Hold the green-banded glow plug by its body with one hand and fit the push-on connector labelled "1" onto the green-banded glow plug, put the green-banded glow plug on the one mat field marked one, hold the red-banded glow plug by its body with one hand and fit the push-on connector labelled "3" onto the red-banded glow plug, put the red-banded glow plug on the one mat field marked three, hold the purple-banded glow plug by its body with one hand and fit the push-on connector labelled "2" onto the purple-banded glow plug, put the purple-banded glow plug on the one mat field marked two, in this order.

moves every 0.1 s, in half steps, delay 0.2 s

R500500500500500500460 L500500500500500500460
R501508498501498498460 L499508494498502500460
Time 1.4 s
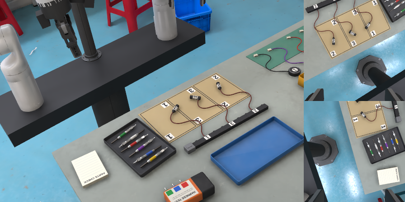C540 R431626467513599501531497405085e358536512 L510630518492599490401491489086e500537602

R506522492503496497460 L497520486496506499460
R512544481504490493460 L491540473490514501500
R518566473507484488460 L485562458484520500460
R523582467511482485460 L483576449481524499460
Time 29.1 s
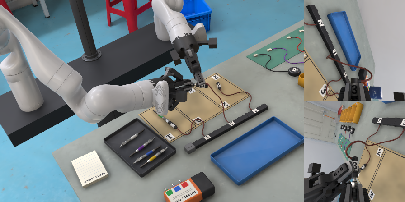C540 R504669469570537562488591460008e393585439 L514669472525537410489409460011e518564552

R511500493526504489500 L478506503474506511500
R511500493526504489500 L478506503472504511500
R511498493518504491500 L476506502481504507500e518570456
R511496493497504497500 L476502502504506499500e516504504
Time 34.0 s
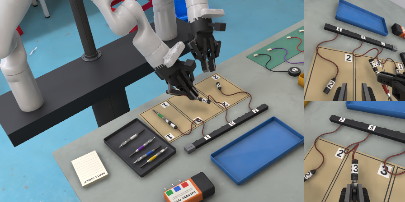C540 R508685476551584485447517417008e419558507 L523675498508573432422462451022e527548587

R504522507482508509500 L519518528514526482500
R503520503487506505500 L519520528514526482500
R500520502 L517518527515524484500
R500516498 L511512520510518489500
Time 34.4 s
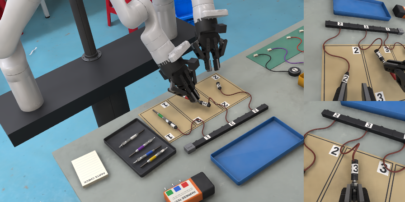C540 R509689478545584470442502419008e427565532 L527679504505578438410477463022e528547589

R500508500500500500516 L507506513507510494500
R500504502 L503504505503504497500
hold
R500502500
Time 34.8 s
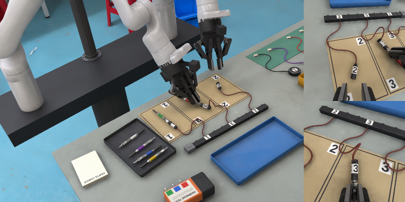C540 R509691478544584468442500419008e430568536 L529682507504582443405486473022e529547591

hold
hold
hold
hold
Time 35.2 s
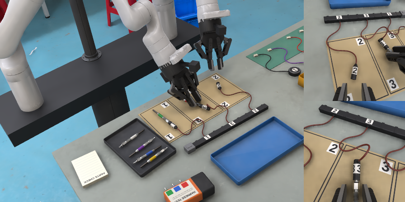C540 R509692478544584468442500419024e430568536 L529682507504582443405486473022e529547591

hold
hold
hold
hold
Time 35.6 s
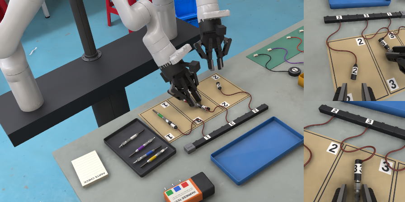C540 R509692478544584468442500419024e430568536 L529682507504582443405486473022e528547590

hold
hold
hold
R499490502
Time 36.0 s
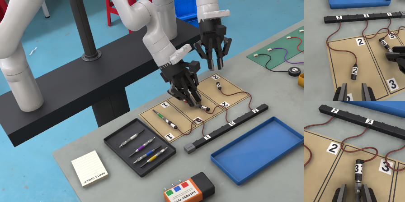C540 R509692478544584468442500419024e430568536 L529682507504582443405486473022e528547591

R495480503
R487468499500494500500 L500500500502502500500
R479464491500490502490
R473468476500482500500 L500500500501502498500
